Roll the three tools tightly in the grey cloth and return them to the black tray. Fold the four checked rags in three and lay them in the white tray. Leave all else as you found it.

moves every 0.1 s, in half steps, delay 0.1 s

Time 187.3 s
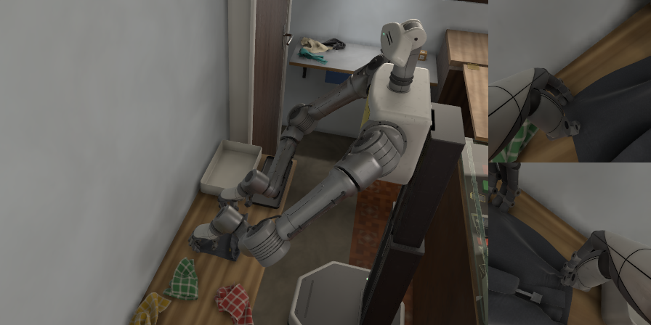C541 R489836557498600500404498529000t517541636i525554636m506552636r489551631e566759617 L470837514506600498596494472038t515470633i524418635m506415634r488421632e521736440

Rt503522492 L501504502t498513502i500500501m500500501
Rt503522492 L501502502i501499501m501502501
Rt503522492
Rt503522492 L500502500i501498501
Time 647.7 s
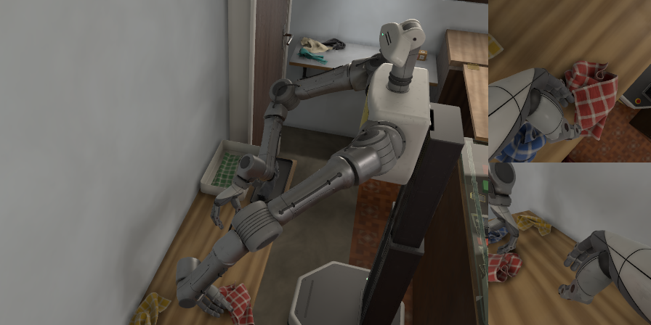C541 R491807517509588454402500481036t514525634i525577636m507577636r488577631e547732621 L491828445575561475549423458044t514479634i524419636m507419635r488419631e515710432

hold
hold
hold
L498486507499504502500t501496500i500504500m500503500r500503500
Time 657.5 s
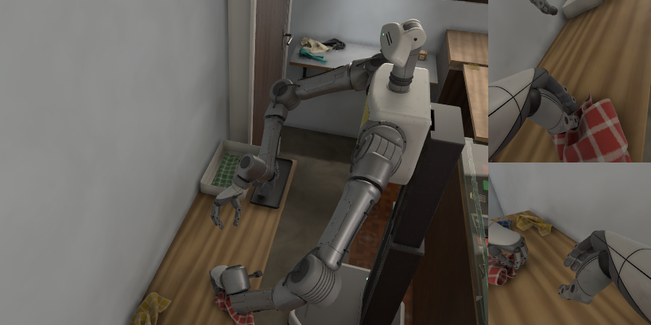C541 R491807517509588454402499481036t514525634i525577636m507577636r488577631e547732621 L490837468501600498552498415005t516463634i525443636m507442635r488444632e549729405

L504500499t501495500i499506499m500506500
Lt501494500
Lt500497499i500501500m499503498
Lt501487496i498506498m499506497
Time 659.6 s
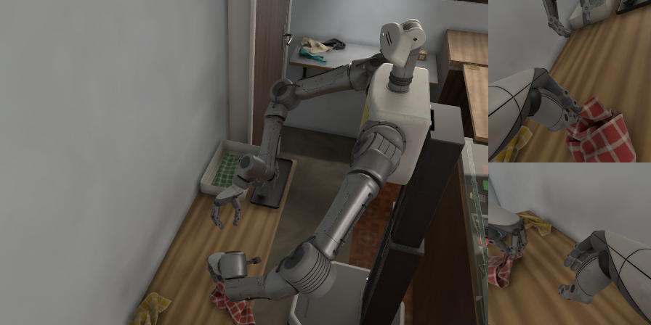C541 R491807517509588454402500481036t514525634i525577636m507577636r488577631e547732621 L488822470501600498552498415000t517458634i527448635m506447635r488448632e544715403

Lt503477490m500508496
Lt503477490
R503498503498500501500 L501490502t503477490
R504496507494502500500 L497476505500498500500t503477490
R505496511489502499500 L494460510500494500500t503477491
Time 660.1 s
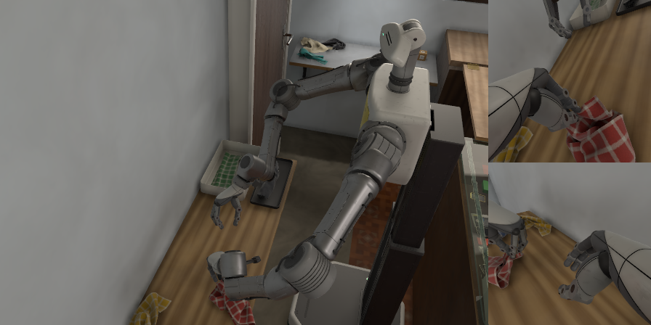C541 R491807518509588453402499481036t514525634i525577636m507577636r488577631e548733622 L487821470501600498553498415000t517458634i527448635m507447636r488448632e544714403

R506496515487504497500 L493448514500492500500t503477491
R507496519484504496500 L493440514500492500500t503476490
R507496519482504496500 L493434514500492500500t503476490
R507496519481506497500 L492432517500490500500t503476490e476434511
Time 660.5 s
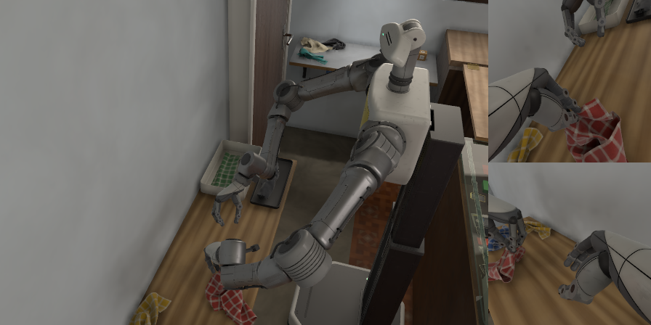C541 R492806520509582444401500483036t514525634i525577636m507577636r488577631e552737627 L486809473501600498557498418000t517458634i527447635m507447636r488448632e540703403

R507496519481506497500 L491430519500490500500t503476490e473430515
R509494518481506497500 L491432521500490500500t503476490e473428522
R507494519481506499500 L493434520499490498500t503476490e468420529
R507496517481504499500 L493438520499488498500t503476490
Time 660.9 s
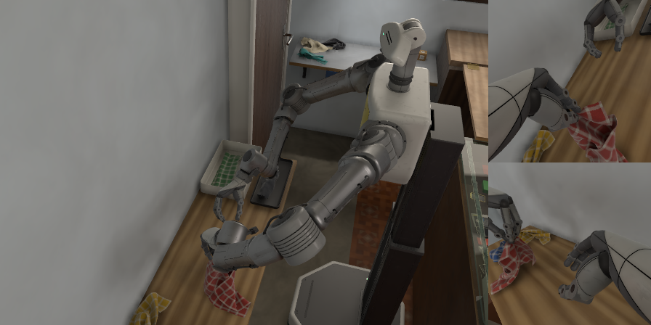C541 R493805524508572431401500488036t514525634i525577636m507577636r488577631e562746633 L483793477501600499564499424000t517458634i527447635m507447636r488448632e533682408

R507494517481504499500 L494438522500488500500t503476490
R507494517483506498500 L495444522500488500500t503476490
R508494514487504499500 L498456517498490499500t503476490e477442539
R507496511490502501500 L499464513498492501500t503477490
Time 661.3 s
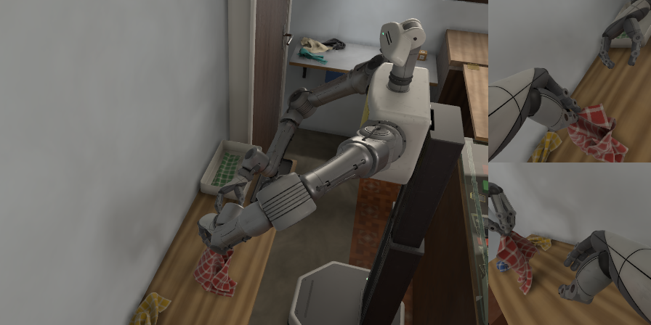C541 R494803527507564424400500491036t514525634i525577636m507577636r488577631e568751635 L481783481501600500571499429000t517458634i527447635m507447636r488448632e529668415

R504496509489502499500 L498466515501494502500t503477490e499476511
R505494511487504499500 L496460518501492502500t503476491e511488493
R508494514485504500500 L497450521500488500500t503477491e516486490
R507492517484504500500 L500444523498484501500t503477490e515480494
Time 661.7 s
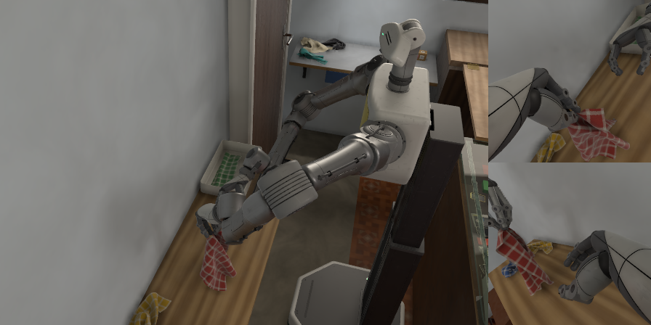C541 R495802529506557418400500493036t514525634i525577636m507577636r488577631e573755636 L480775484501600500575499434000t517458634i527447635m507447636r488448632e529661417

R507492519481504499500 L499442527499484502500t503476490e509478502
R508492516481504499500 L497444528501486502500t503476490e505476505
R506492515485504500500 L498452525501486502500t503477490e502480508
R505494511487504499500 L499462519501488502500t503477490e500486508
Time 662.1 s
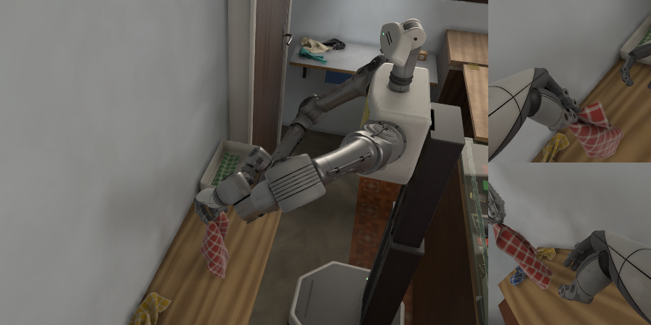C541 R496800532504546411400500496036t514525634i525577636m507577636r488577631e580760637 L479763489501600500582499443000t517458634i527447635m507447636r488448632e532656416

R504496507489504499500 L500470515499492502500t503477490e499492504
R503496505494502500500 L501478510498496501500t503477491
L503488505500498500500t503477491
Lt503477490
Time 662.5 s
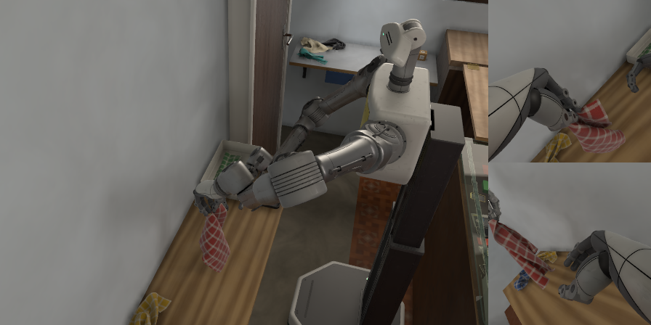C541 R496800533502541409400500498036t514525634i525577636m507577636r488577631e584763637 L479758492500600500585500447000t517458634i527447635m507447636r488448632e533653416

Lt503477490
Lt503477490
Lt503477490
Lt503477491
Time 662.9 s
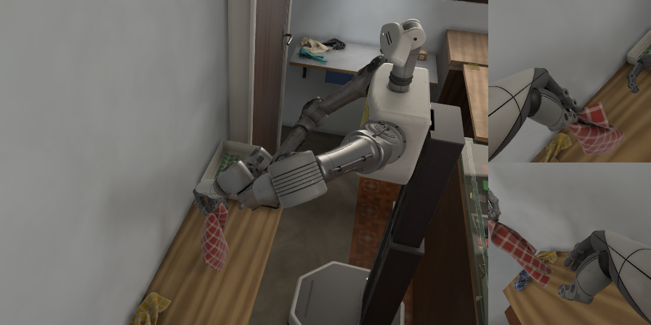C541 R496800533502541409400500498036t514525634i525577636m507577636r488577631e584763637 L479758492500600500585500447000t517458634i527447635m507447636r488448632e533653416

Lt503477491
Lt503477490
Lt503477490
Lt503477490
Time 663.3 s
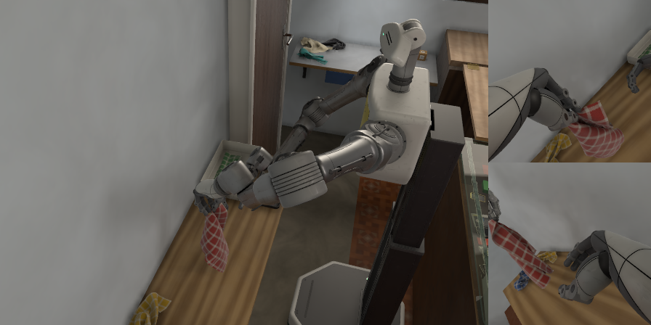C541 R496800533502541409400500498036t514525634i525577636m507577636r488577631e584763637 L479758492500600500585500447000t517458634i527447635m507447636r488448632e533653416

Lt503477490
Lt503477490
Lt503477491
Lt503477491
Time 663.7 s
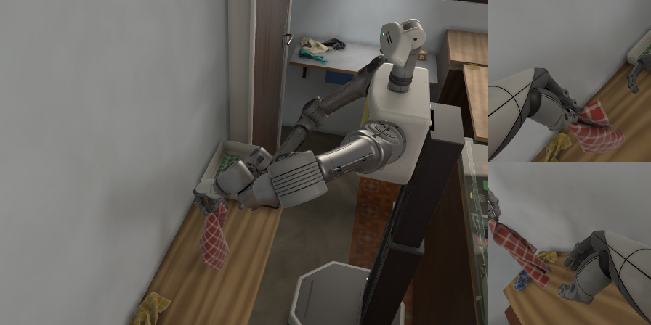C541 R496800533502541409400500498036t514525634i525577636m507577636r488577631e584763637 L479758492500600500585500447000t517458634i527447635m507447636r488448632e533653416

Lt503477490
Lt503477490
Lt503477490
Lt503477490
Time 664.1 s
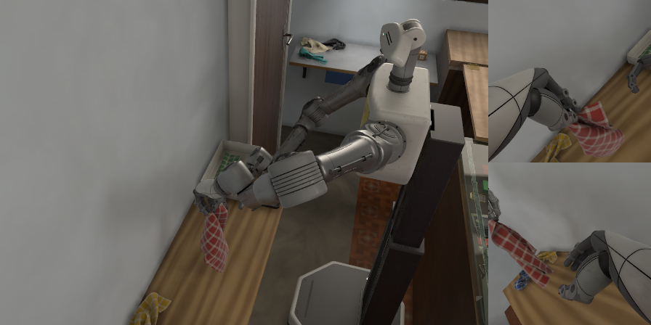C541 R496800533502541409400500498036t514525634i525577636m507577636r488577631e584763637 L479758492500600500585500447000t517458634i527447635m507447636r488448632e533653416

Lt503477490
Lt503477491
Lt503477491
Lt503477490
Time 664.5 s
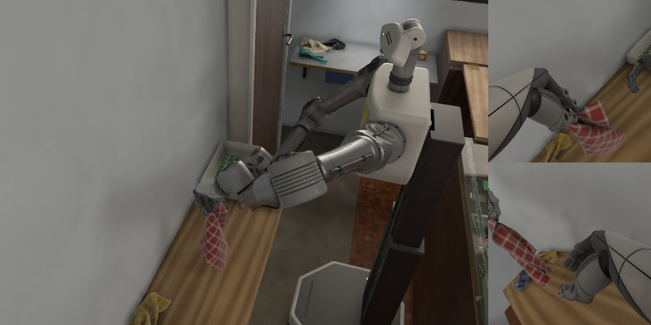C541 R496800533502541409400500498036t514525634i525577636m507577636r488577631e584763637 L479758492500600500585500447000t517458634i527447635m507447636r488448632e533653416

Lt503477490
Lt503477490
Lt503477490
Lt503477490
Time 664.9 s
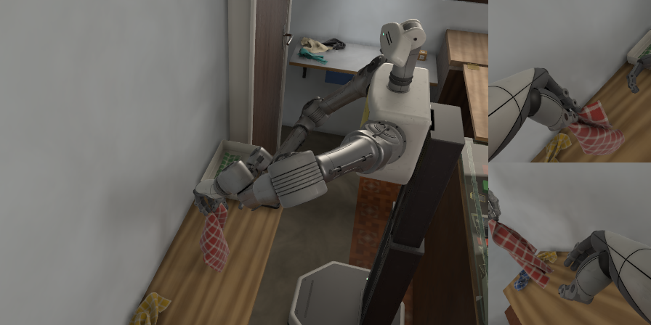C541 R496800533502541409400500498036t514525634i525577636m507577636r488577631e584763637 L479758492500600500585500447000t517458634i527447635m507447636r488448632e533653416

Lt503477491
Lt503477491
Lt503477490
Lt503477490
Lt503477490
Lt503477490
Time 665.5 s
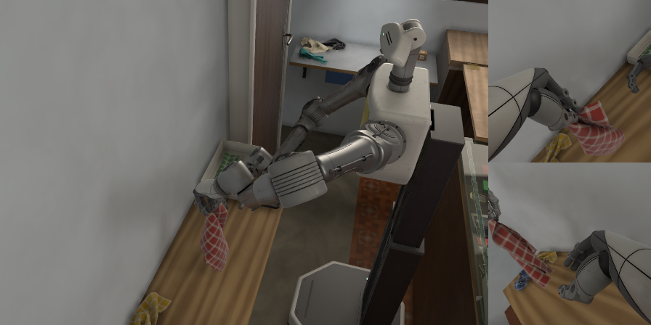C541 R496800533502541409400500498036t514525634i525577636m507577636r488577631e584763637 L479758492500600500585500447000t517458634i527447635m507447636r488448632e533653416

Lt503477490
Lt503477491
Re505506495 Lt503477491
Lt503477490
Re512512491 Lt503477490
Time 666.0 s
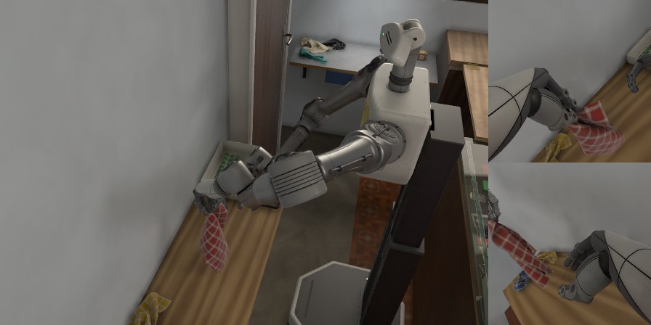C541 R496799533502541409400500498036t514525634i525577636m507577636r488577631e585764637 L479758492500600500585500447000t517458634i527447635m507447636r488448632e533653416

Re517518487 Lt503477490
Re518520483 Lt503477490
Re521524478 Lt503477490
Re525528471 L503498503t503477491
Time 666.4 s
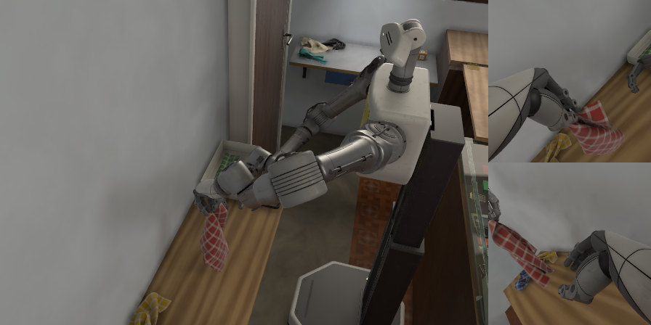C541 R496799533502541409400500498036t514525634i525577636m507577636r488577631e589768634 L479758492500600500585500447000t517458634i527447635m507447636r488448632e533653416

Re531532461 Lt503477491
R505496503496502501500e525524471 L503486503t503477490
R506494507489504499500e514510492 L502470508t503477490e506492498
R507492511483504498500e508502506 L503456512t503477490e511490495
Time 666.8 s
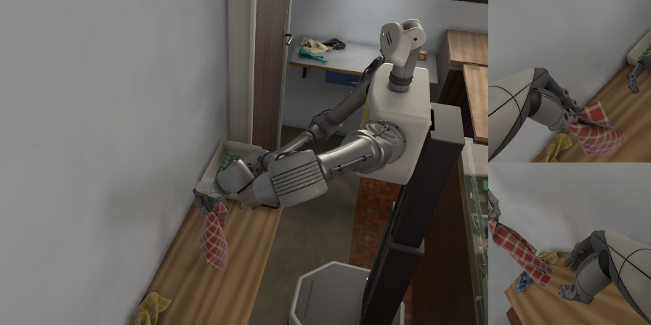C541 R496799533501538408400500499036t514525634i525577636m507577636r488577631e595774628 L479756492500600500585500448000t517458634i527447635m507447636r488448632e533653416

R507490513479506499500e506498513 L504448515t503477490e514484496
R507490513477508498500 L503442518t503477490e512482499
R509488510473508499500 L501438518t503477491e512486497
R509486510471508499500 L501432518t503477491e514488496
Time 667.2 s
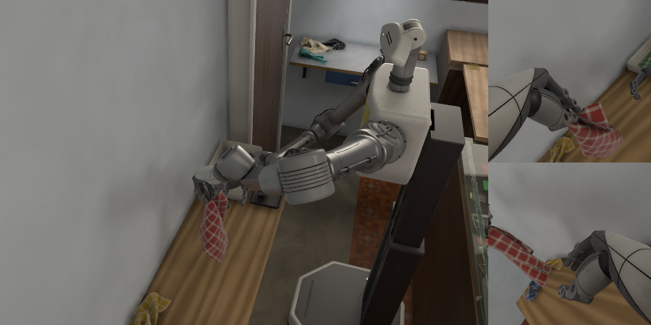C541 R497797535497523403400502503036t514525634i525577636m507577636r488577631e598774630 L479745495500600500585500447000t517458634i527447635m507447636r488448632e537650415

R509486510470508497500 L504430522t503477490e512488497
R507484511468510498500 L504430524t503477490e508490498
R507484511469510500500 L504428524t503477490e504492501
R509484510469510500500 L502430524t503477490e501492504
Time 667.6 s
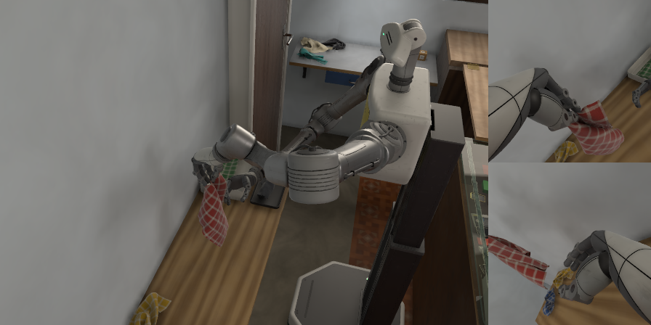C541 R498793537490500400401504510036t514525634i525577636m507577636r488577631e595770636 L479730500500600500585500447000t517458634i527447635m507447636r488448632e541648413

R508482506469510500500 L505434526t503477491
R509484504469510502500 L505438526t503477491
R509482502472510503500 L505440526t503477490
R506480498472508503500 L507446525t503477490
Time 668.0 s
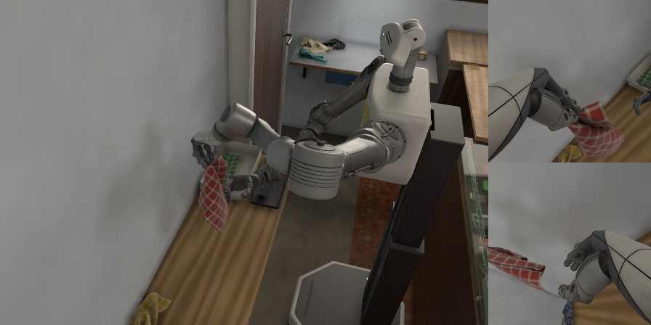C541 R499789539483477404402506516036t514525634i525577636m507577636r488577631e593769637 L479716505500600500585500447000t517458634i527447635m507447636r488448632e542645414

R505480497471508501500 L507450527t503477490
R505478495471510501500 L506450530t503477490
R504476493472512503500e501516465 L507450533t503477491
R504474491470512506500 L510450537t503477491
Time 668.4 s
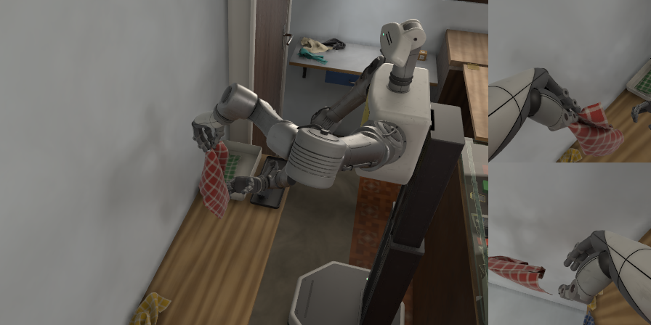C541 R499783538477458412403508522036t514525634i525577636m507577636r488577631e594772632 L480705511500600500585500447000t517458634i527447635m507447636r488448632e541640417

R503470489470510504500 L510450539t503477490
R501470489470510504500 L510450539t503477490e493466535
R501470489470512506500 L511452541t503477490
R503470487470512506500 L510454539t503477490
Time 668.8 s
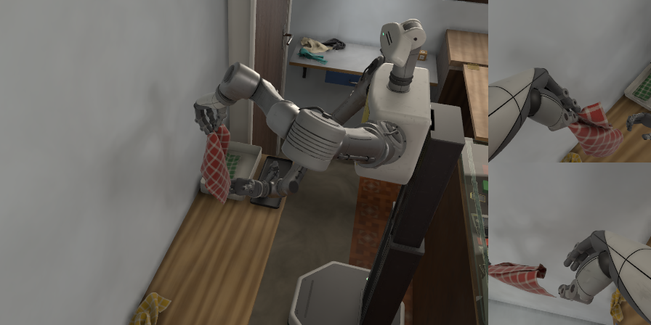C541 R499776536472436428405510529036t514525634i525577636m507577636r488577631e594776620 L481693520500600500585500447000t517458634i527447635m507447636r488448632e540631425

R502470485472510505500 L512458536t503477491
R503470487475510507500 L510460537t503477491
R501472489477510506500 L509464533t503477491
R501476489481508505500 L510468530t503477490
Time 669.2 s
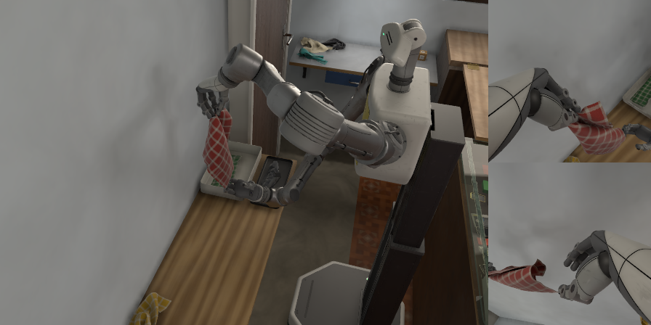C541 R499770534470424442406511533036t514525634i525577636m507577636r488577631e595779612 L483686526500600500585500447000t517458634i527447635m507447636r488448632e539627430

R501480489483506505500 L509472527t503477490m498509496
R502482491486506504500 L508478523t503477490
R503486495490504503500 L507484517t503477490
R501490498494502502500 L505490511t503476490e501490512
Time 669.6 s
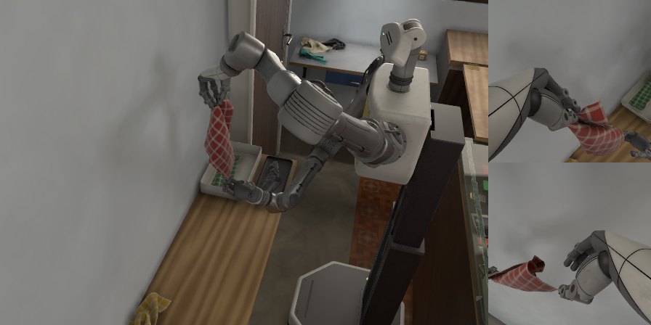C541 R498766532470417453408512536036t514525634i525577636m507577636r488577631e594780604 L484681531500600500585500448000t517458634i527447635m505447636r488448632e539624434

Lt503477490
Lt503477490
Lt503477490
Lt503476490
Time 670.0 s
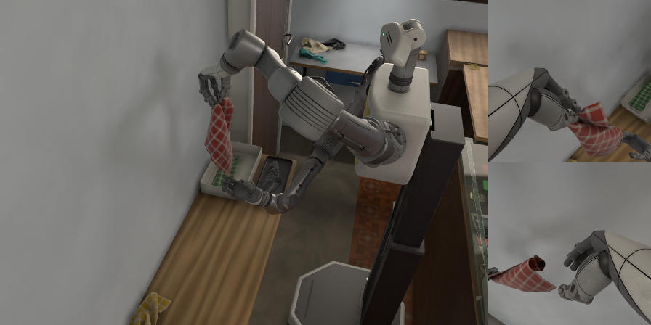C541 R498765532470416454408513536036t514525634i525577636m507577636r488577631e594780602 L484680532500600500585500447000t517458634i527447635m505447636r488448632e539623435

Lt503476490
Lt503477490
Lt503477490
Lt503477490
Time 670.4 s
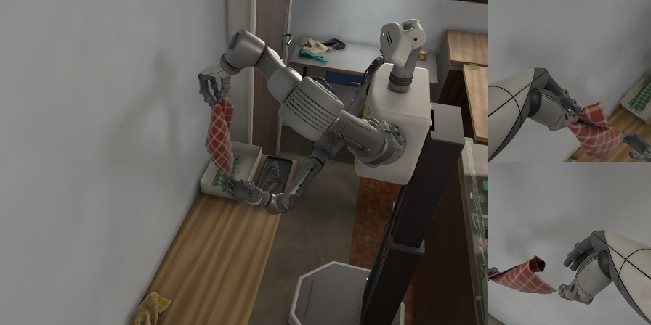C541 R498765532470416454408513536036t514525634i525577636m507577636r488577631e594780602 L484680532500600500585500447000t517458634i527447635m505447636r488448632e539623435

Lt503476490
Lt503476490
Lt503477490
Lt503477490
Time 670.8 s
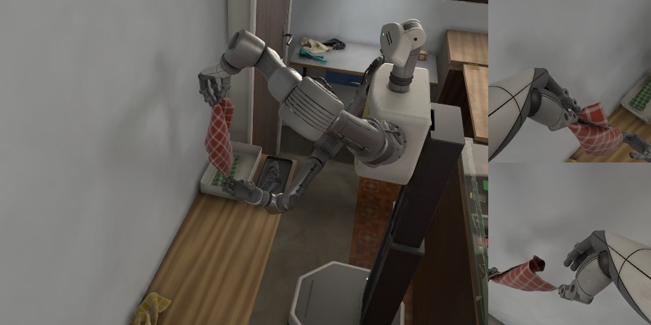C541 R498765532470416454408513536036t514525634i525577636m507577636r488577631e594780602 L484680532500600500585500447000t517458634i527447635m505447636r488448632e539623435

Lt503477490
Lt503476490
Lt503476490
Lt503477490
Lt503477490
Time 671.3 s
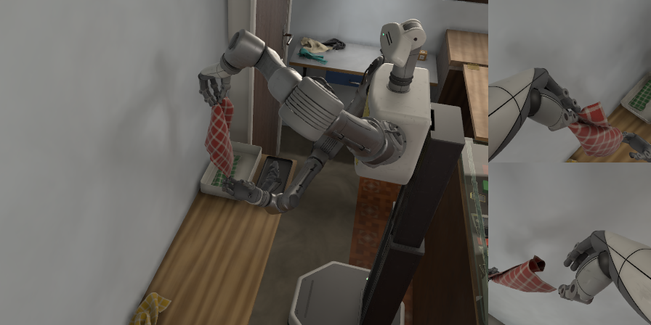C541 R498765532470416454408513536036t514525634i525577636m507577636r488577631e594780602 L484680532500600500585500447000t517458634i527447635m505447636r488448632e539623435

Lt503476490
Lt503476490
R497482495500498506500 Lt503477490
R486462487502492516500 Lt503477490
R481450482504490522500 Lt503476490
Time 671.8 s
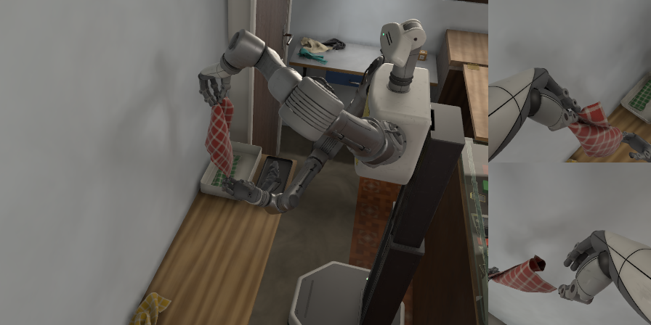C541 R498764531472416454407511536036t514525634i525577636m507577636r488577631e592779602 L484680532500600500585500447000t517458634i527447635m505447636r488448632e539623435

R480448480503492520500 Lt503476490
R487452481501494512500 Lt503477490
R495460483e478486495 Lt503477490
R500466485 Lt503476490
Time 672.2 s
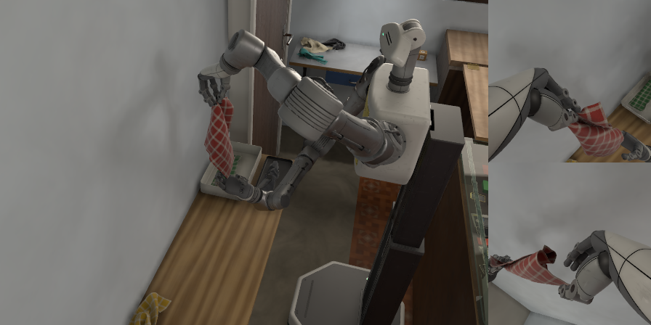C541 R494753527487414451405498530036t514525634i525577636m507577636r488577631e583775600 L484680532500600500585500448000t517458634i527447635m505447636r488448632e539623435

R501470487 Lt503476490
R501476489 Lt503477490
R500484492 Lt503477490
R501492496 Lt503476490
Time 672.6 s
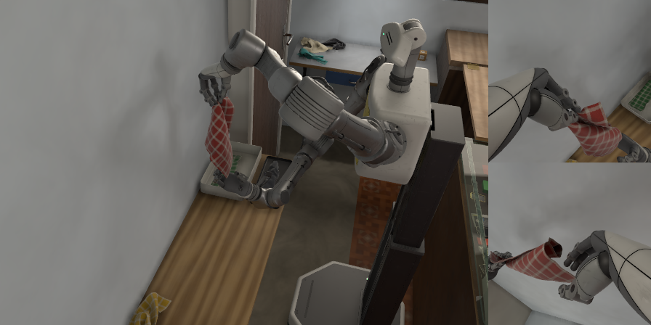C541 R493747524487414451405498530036t514525634i525577636m507577636r488577631e581773599 L484680532500600500585500447000t517458634i527447635m505447636r488448632e539622435

R502496499 Lt503476490
Lt503477490
Lt503477490
Lt503476490
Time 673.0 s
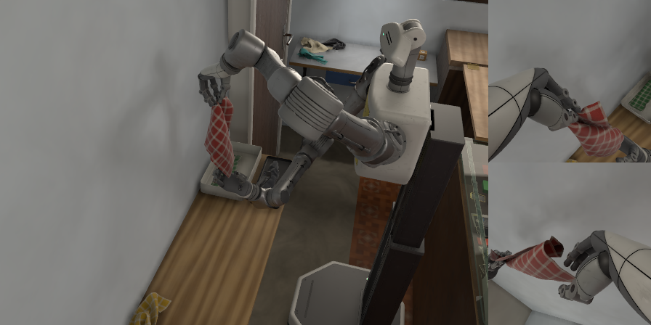C541 R493746523487414451405498530036t514525634i525577636m507577636r488577631e581773599 L484680532500600500585500448000t517458634i527447635m505447636r488448632e539622435

Lt503476490
Lt503477490
Lt503477490
Lt503476490
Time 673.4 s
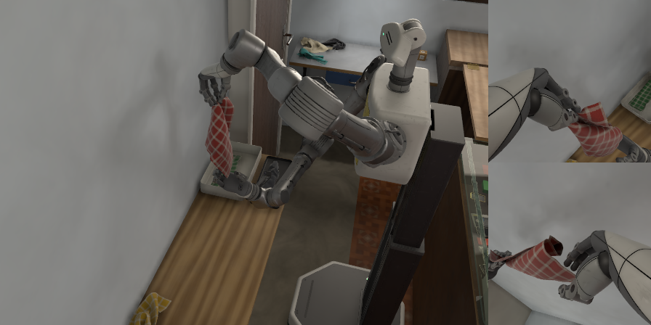C541 R493746523487414451405498530036t514525634i525577636m507577636r488577631e581773599 L484680532500600500585500447000t517458634i527447635m505447636r488448632e539622435

Lt503476490
Lt503477490
Lt503477490
Lt503476490
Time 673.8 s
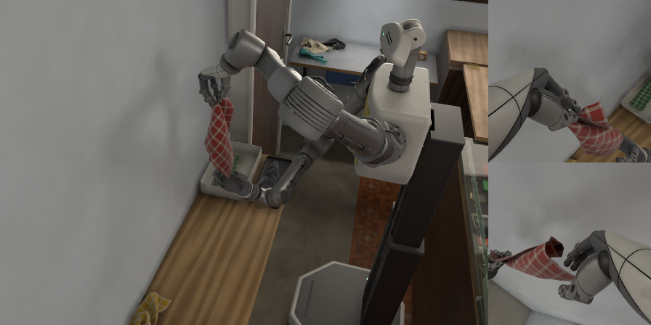C541 R493746523487414451405498530036t514525634i525577636m507577636r488577631e581773599 L484680532500600500585500447000t517458634i527447635m505447636r488448632e539622435

Lt503476490
Lt503477490
Lt503477490
Lt503476490
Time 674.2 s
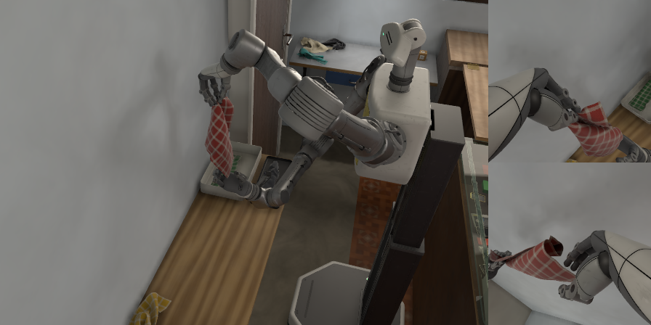C541 R493746523487414451405498530036t514525634i525577636m507577636r488577631e581773599 L484680532500600500585500447000t517458634i527447635m505447636r488448632e539622435

Lt503476490
Lt503477490
Lt503477490
Lt503476490
Rt500502500i500497500m500497500r500497500 Lt503476490
Rt501504500i500495500m500494500r500495500 Lt503477490
Rt501504500i500494500r500495500 Lt503477490
Rt501504501i500494500m500494500r500495500 Lt503476490
Ri500494500m500494500r500495500 Lt503476490
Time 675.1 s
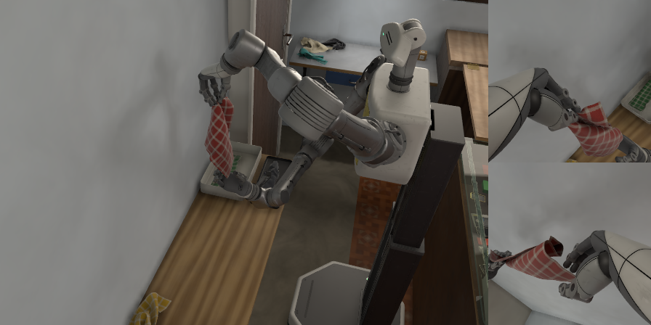C541 R493746523487414451405498530026t515528634i525571636m507571636r488572631e581773599 L484680532500600500585500447000t517458634i527447635m505447636r488448632e539622435

Rt501504500i500494500m500494500r500495500 Lt503477490
Rt501506500i500494500m500494500r500495500 Lt503477490
Rt501506500i500494500m500494500r500495500 Lt503476490
Rt501505500i500494500m500494500r500495500 Lt503476490
